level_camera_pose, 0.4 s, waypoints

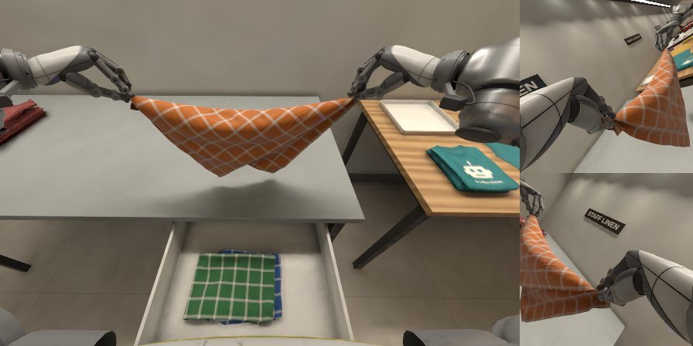R 232 221 453, -37 81 45, -51 -58 63, 0, tips 17 41 136, 27 55 136, 6 54 137, -11 51 131. L -323 224 453, 42 82 39, -60 58 -56, 0, tips 17 -41 136, 26 -54 136, 6 -55 136, -11 -51 131. Base. Head 0 49. Camera 1363, 0 75 66, 100 0 0
R558555363463581545449442563000t500500500i500500500m500500500r500500500 L419556363542582539440558444000t500500500i500500500m500500500r500500500 B500500500 E500500

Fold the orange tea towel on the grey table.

R557562388465583544449444565000t503523491i496488495m500493496 L419563388539583540442556440000t503477492i497513495m500507496
